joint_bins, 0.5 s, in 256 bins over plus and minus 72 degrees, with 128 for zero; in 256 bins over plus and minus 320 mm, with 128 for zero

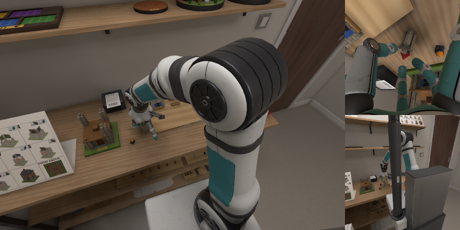R joints -21 9 123 -11 31 -63, 532 158 99, 31 2 -95, -5 100 0, 39, tips 0 -28 147, 113 -37 129, 16 22 146, -16 22 146, -113 -36 129. Torso joints 624. Base. Head -18 49. Camera 15 164 717, 62 -20 -76, -30 -95 0

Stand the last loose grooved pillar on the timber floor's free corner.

128 135 129 125 120 133 52 128 130 128 128 128 128 127 127 128 129 127 128 128 128 128 128 128 128 128 128 128
